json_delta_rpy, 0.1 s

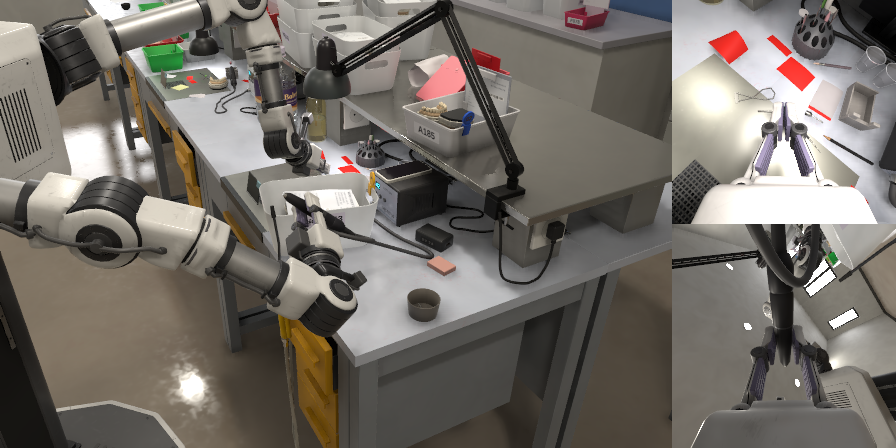R 573 173 232, -47 86 19, -65 -19 -74, 20. L 420 681 48, 18 76 -62, 98 -12 14, 1. Camera 908 -651 738, -28 81 -52, 95 32 -1

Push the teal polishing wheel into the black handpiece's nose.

{"right": {"grip": 0.00}, "left": {"position": {"x": -16.6, "y": -12.0, "z": 7.6}, "rotation": {"roll": -0.4, "pitch": -1.1, "yaw": 8.6}, "grip": 0.00}}
